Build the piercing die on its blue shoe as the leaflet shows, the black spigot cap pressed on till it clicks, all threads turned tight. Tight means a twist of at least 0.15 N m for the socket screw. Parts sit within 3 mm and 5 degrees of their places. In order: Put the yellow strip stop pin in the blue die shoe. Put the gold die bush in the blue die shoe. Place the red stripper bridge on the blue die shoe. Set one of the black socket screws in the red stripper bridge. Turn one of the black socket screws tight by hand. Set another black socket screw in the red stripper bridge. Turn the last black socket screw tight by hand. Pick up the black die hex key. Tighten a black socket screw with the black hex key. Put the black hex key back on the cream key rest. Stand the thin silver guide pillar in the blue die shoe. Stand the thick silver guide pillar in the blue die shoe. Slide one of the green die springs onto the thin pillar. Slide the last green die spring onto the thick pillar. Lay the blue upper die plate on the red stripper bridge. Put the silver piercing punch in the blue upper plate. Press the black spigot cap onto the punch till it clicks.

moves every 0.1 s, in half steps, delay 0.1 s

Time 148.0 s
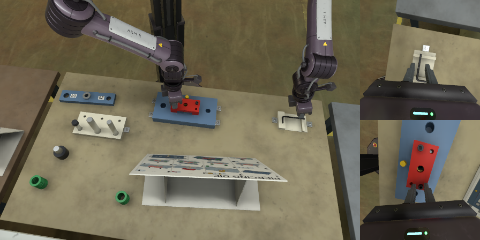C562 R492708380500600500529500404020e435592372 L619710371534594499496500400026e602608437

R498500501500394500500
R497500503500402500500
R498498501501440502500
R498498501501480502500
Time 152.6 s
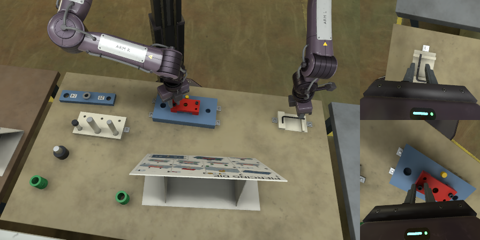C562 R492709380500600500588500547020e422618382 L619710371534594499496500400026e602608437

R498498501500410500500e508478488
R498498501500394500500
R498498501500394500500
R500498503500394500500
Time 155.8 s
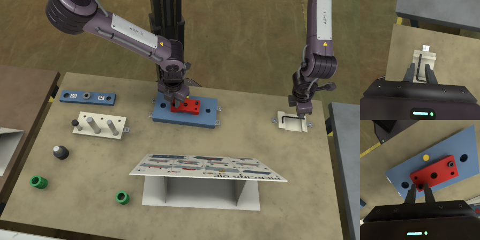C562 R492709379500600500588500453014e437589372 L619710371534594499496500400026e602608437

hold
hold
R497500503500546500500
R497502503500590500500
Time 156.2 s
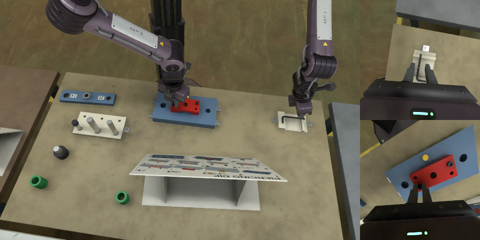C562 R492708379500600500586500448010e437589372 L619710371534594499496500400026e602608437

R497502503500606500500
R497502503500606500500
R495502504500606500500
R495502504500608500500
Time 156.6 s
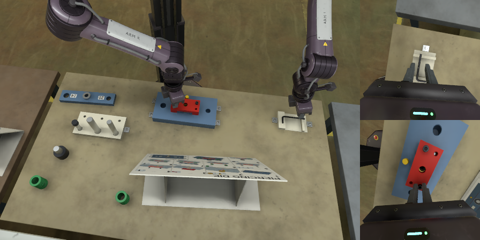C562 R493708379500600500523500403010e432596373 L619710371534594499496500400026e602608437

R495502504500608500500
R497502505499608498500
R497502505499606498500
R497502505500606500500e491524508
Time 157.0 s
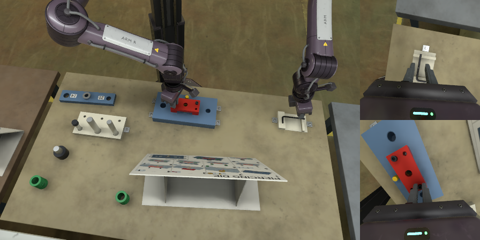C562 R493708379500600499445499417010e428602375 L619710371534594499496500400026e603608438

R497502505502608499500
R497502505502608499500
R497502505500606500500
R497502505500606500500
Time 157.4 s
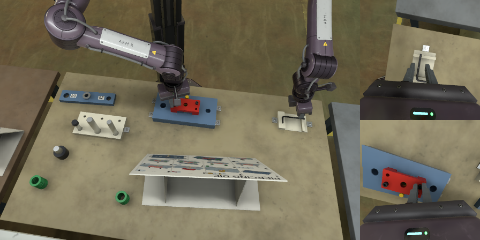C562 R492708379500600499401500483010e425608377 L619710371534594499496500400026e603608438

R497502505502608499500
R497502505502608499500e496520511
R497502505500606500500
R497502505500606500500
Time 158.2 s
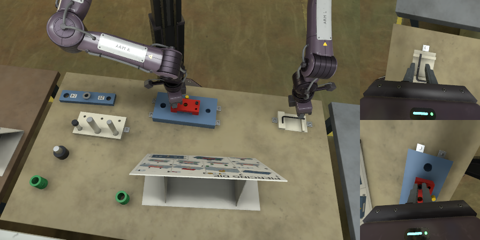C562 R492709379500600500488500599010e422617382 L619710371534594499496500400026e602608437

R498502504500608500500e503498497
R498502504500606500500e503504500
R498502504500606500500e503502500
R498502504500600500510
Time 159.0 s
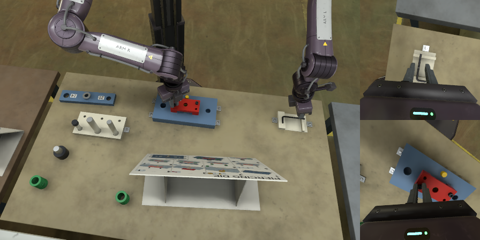C562 R492709379500600500588500548014e422618382 L619710371534594499496500400026e602608437

R498500501
hold
hold
R498498501499454498500e505486491
R498498501499410498500
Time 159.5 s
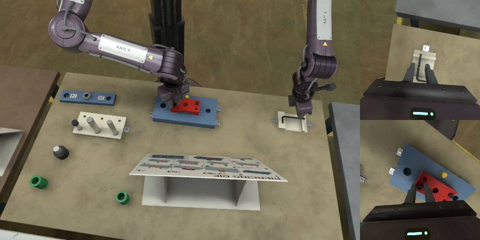C562 R492709380500600500586500552020e422618382 L619710371534594499496500400026e602608437

R498498501500396500500
R498498501500394500500
R498498501500394500500e513476487
R497498503500394500500
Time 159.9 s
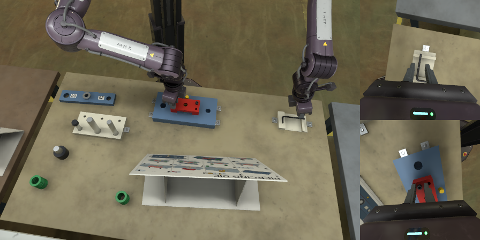C562 R492709379500600500523500597020e423614380 L619710371534594499496500400026e602608437

R498498501500394500500
R498500501500394500500e515474487
R498500501500394500500
R498498501500394500500
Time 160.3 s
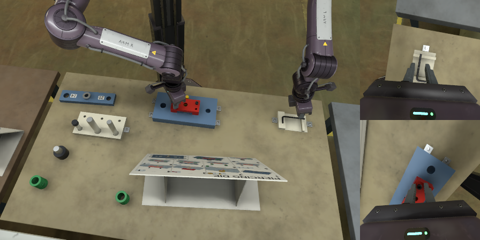C562 R492709379500600500445500583020e425608377 L619710371534594499496500400026e602608437

R498498501500394500500
R498498501500394500500e520472489
R497498503500394500500
R498498501500394500500
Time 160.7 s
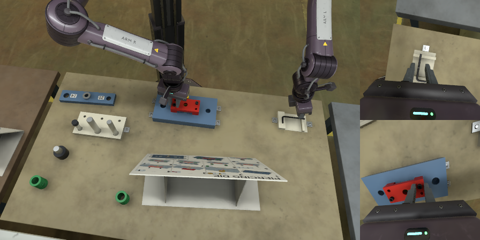C562 R492709379500600500401500517020e428602375 L619710371534594499496500400026e602608437

R500500503500394500500
R498500501500394500500e524468491
R498498501500394500500
R498498501500394500500
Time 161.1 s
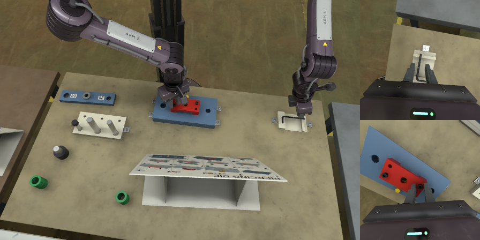C562 R492709379500600500420500440020e432596373 L619710371534594499496500400026e602608437

R497498503500394500500e509490498
R498498501500394500500e500502500
R497500503502394499500e503502500
R496500501500394500500e500500500
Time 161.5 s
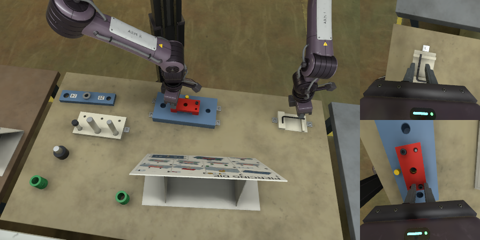C562 R493709380500600500489500401020e435593372 L619710371534594499496500400026e602608437

R498498501500394500500e503502500
R498498501500394500500e503502500
R498498501500394500500
R498498501500402500500
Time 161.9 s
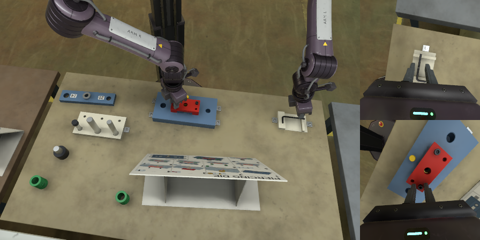C562 R492709379500600500564500424020e435593372 L619710371534594499496500400026e602608437

R498498501500440500500
R497500503500480500500
hold
R497500503500500500480
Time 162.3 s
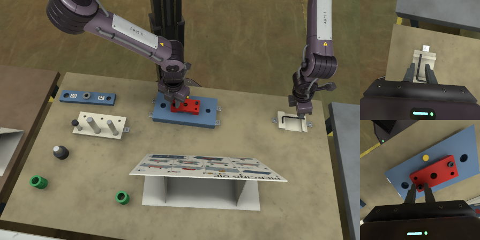C562 R492709379500600500588500452020e437589372 L619710371534594499496500400026e602608437

hold
R498498501
hold
hold
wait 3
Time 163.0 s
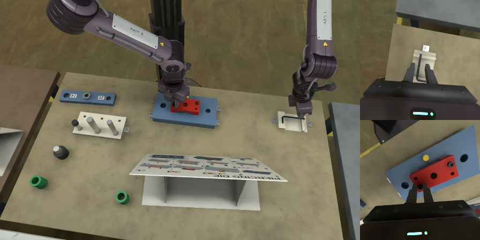C562 R493709379500600500588500452012e437589372 L619710371534594499496500400026e602608437

hold
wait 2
R497500503500546500500
R497500503500590500500
R497500503500604500500
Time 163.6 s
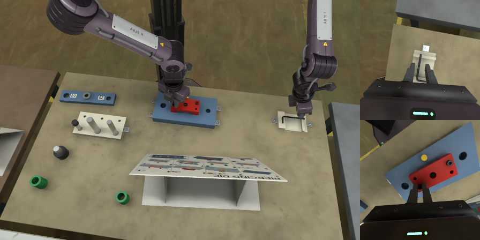C562 R493709379500600500580500440011e436591372 L619710371534594499496500400026e602608437

R495500504500606500500
R495500504500606500500
R495500504500606500500
R495500504500606500500
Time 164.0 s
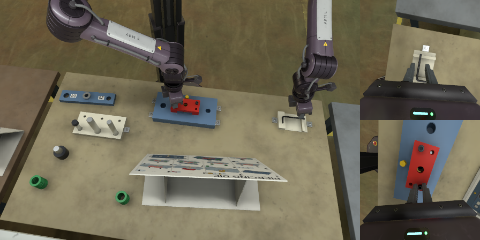C562 R493709379500600500513500401011e431598373 L619710371534594499496500400026e603608438

R495500504499606498500
R495500507499606498500
R495500507500606500500e491522508
R495500507503606500500
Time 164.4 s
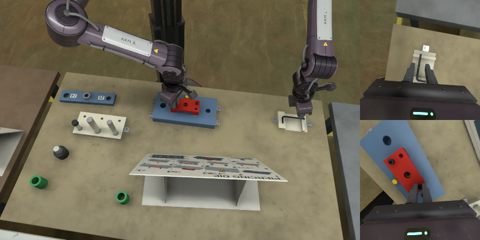C562 R493709379500600499436500423011e427604376 L619710371534594499496500400026e603608438

R495500507503606500500
R495500507500606500500
R498500507500606500500
R498500507502606499500
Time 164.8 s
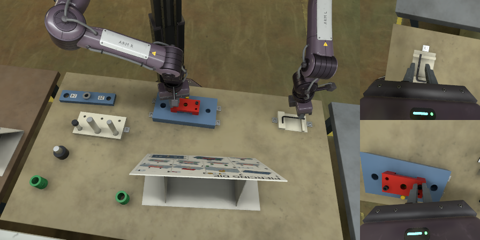C562 R492709379500600499400500493011e425609378 L619710371534594499496500400026e603608438

R498500507502606499500
R498500507502606499500e498518510
R498500507502606499500
R498500507502606499500
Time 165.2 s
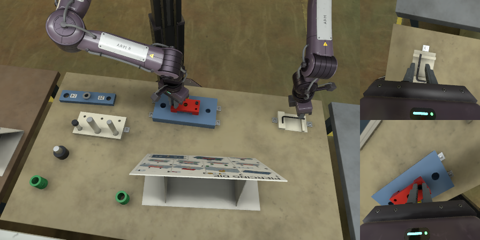C562 R492709379500600499427500568011e423614380 L619710371534594499496500400026e602608438

R499500506500606500500e501512504
R499500506500606500500e506502498
R499500506500606500500e503504500
R499500506500606500500e503502500
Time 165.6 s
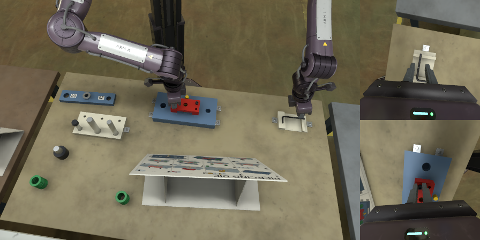C562 R492709379500600500499500600011e422617382 L619710371534594499496500400026e602608438

R498500504500606500500
R498500504499606498500e503498497
R500500503499598498500
R500500503500560500500
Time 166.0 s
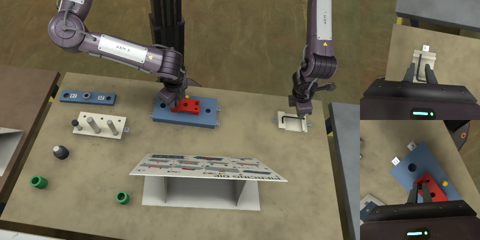C562 R492709379500600500572501569011e422617382 L619710371534594499496500400026e602608438

hold
R498500501502504499500
hold
hold
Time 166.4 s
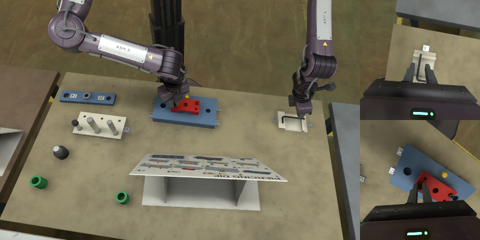C562 R492709379500600500588500548011e422618382 L619710371534594499496500400026e602608437

R498500501500500500528
hold
hold
hold
hold
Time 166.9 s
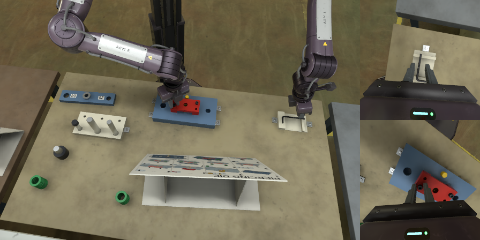C562 R492709379500600500588500548025e422618382 L619710371534594499496500400026e602608437

R498498504
hold
hold
hold
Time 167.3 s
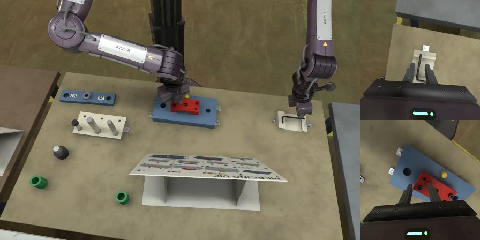C562 R492709380500600500588500548039e422618382 L619710371534594499496500400026e602608437

R498484501e506478488 L501514502500506500500
R498468501e505462481 L504530502499510498500
R500462500e505460481 L505536503499510498500
R498468501e506466485 L508536504500510500500
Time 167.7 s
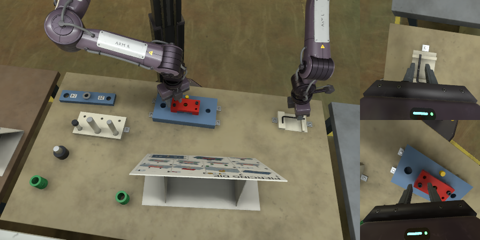C562 R492705380500600500588500548039e422614380 L619715371534594497491500400026e602609437

R497482503e505478491 L507532502
R497494503 L504526502
L501512502
L500502503
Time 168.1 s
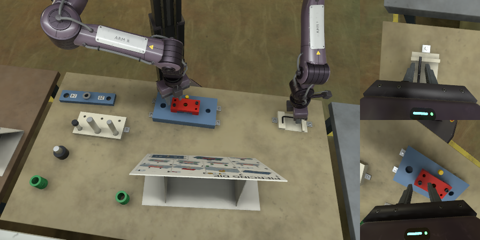C562 R492702380500600500588500548039e423609378 L621722371534594496488500401026e599613436

hold
L498498504500502500474
hold
hold
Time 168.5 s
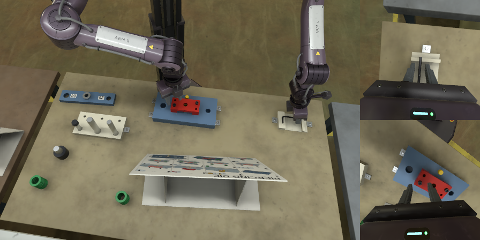C562 R492702380500600500588500548039e423609378 L621722371534594496487500401026e599613436

hold
hold
hold
hold
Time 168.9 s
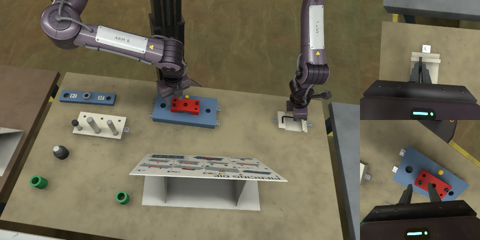C562 R492702380500600500588500548039e423609378 L621722371534594496487500401006e599613436

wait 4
L497496503
hold
L497496503
L497496503
hold
hold
hold
Le493492485
Le491482479
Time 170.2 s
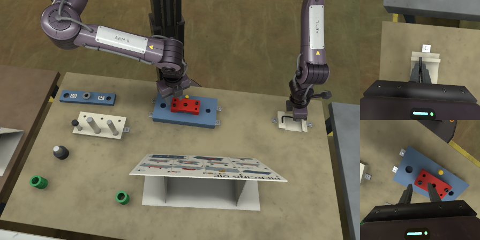C562 R492702380500600500588500548039e423609378 L621722371534594496487500401006e599613436

Le489482478
Le488482479
Le487484477
L497496503e485484479
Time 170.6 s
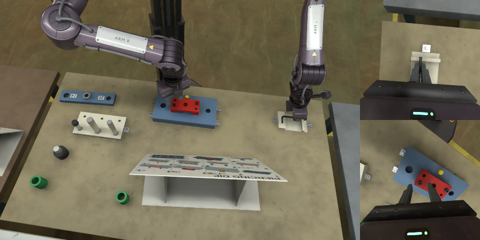C562 R492702380500600500588500548039e423609378 L621722371534594496487500401006e598609433

Le487490485
hold
hold
hold
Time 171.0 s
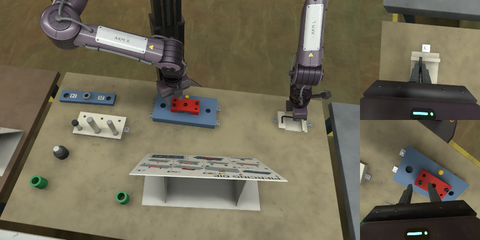C562 R492702380500600500588500548039e423609378 L621722371534594496486500401006e597606430

R511490501501472504500e533472483 L499478506503492500500
R524482501502442509500e568442470 L496460511508484504500
R531478493500432510500e582430471 L484454521519472508500
R528478487499434511487e579442482 L467458535529458513500
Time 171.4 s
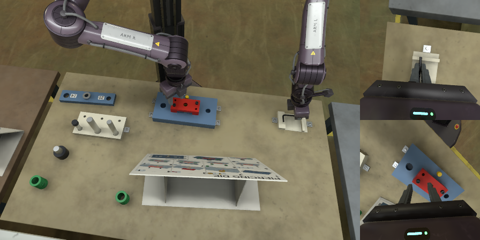C562 R495700380497600501576502565039e429603375 L621717372533594500492503400006e598604430

R529476484499434511500 L441460548530452517500
R529474484499434511500e568460498 L420460557529450520500e454504465
R530472486496434511500e570450500 L407462560528452521500e464494472
R531470488495434509500e561456505 L399462557523456522500e482486481
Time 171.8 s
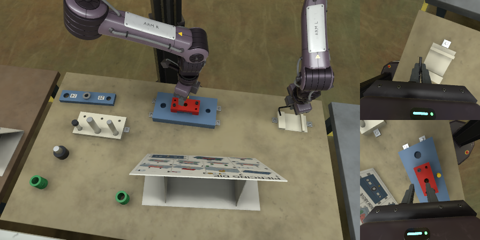C562 R502695376489599496533507594026e445592372 L610709381516594529524524406006e590604423

R532470489494434508500e550466508 L395466555522458524500e494482492
R532470492492434509500e543468509 L394466550519458523500e507478499
R532470495491432508500e539468510 L390470546516458526500e519478510
R530468499491432505500e530466509 L388472540514460527500e521482516
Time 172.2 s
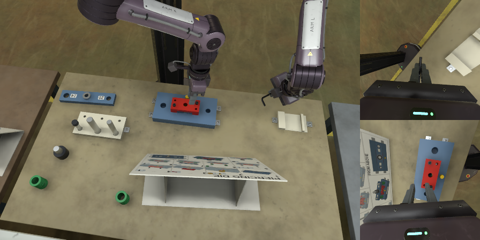C562 R509689373486598485482513598026e457583374 L588702391489589544546544423006e592598423

R529468504491434505500 L384476532513460528500e522488521
R527472511490434503500 L382478526510458531500e532502530
R525474515488434502500e504480505 L380480518507454533500e539524548
R524476519487434500500 L381484509505452535500
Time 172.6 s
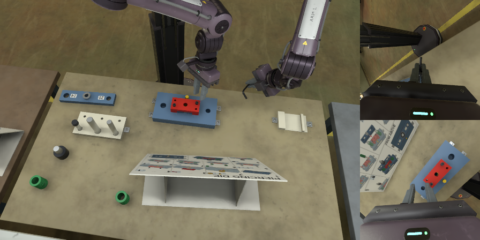C562 R517682373494596472436517574026e462575376 L564697398457579543556561444006e599595429

R523480522489434499500 L389490500501450536500
R520484525490434498500 L398494493498450535500
R517488527491434495500 L412496487493450536500
R514494527491434495500 L424498482491450536500
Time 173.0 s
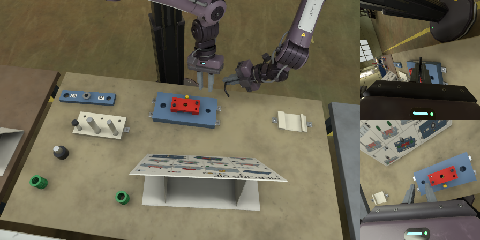C562 R522678378511593465408522531026e461570376 L540695398426564523555576466006e608606444

R513500528491434495500e471484496 L436496485488450533500
R513506525492432494500e465486495 L450492489487454529500
R511514520492432491500 L472492494491472518500
R509518514495438491500e442524486
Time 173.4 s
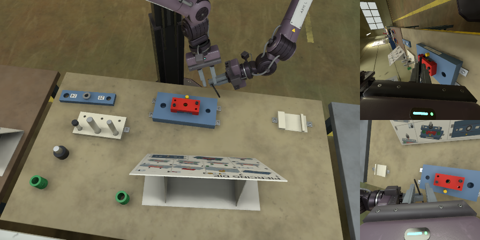C562 R526678384532590470406527480026e454567375 L526694395411544490545586478006e611617462

R504512505498462494500e454526488 L497500497498498501500
hold
R500500503
L499498506
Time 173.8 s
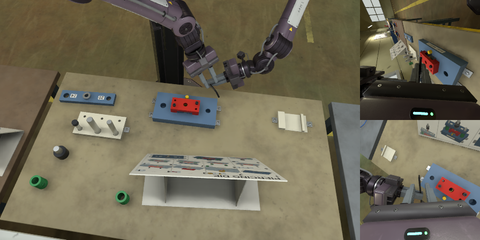C562 R527681385543588479417530453026e446570373 L525694394410541485544587479006e611618464

hold
hold
R496500501
hold
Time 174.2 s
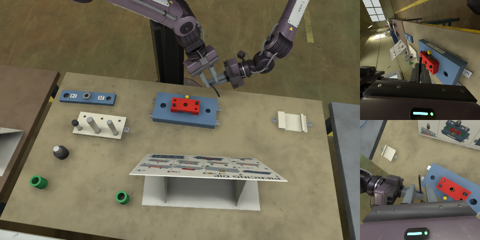C562 R528681386543588479417530453026e446570373 L526694395410541485543587478006e611618465

R496500501
hold
hold
R504512499e496526495
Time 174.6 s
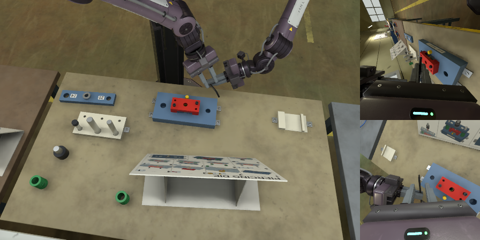C562 R527681385543588479417530453026e446570373 L525694395410541485543587478006e611618464

R512524496500498500500e495542494
R512530493e506542495
R515528493
R515526496
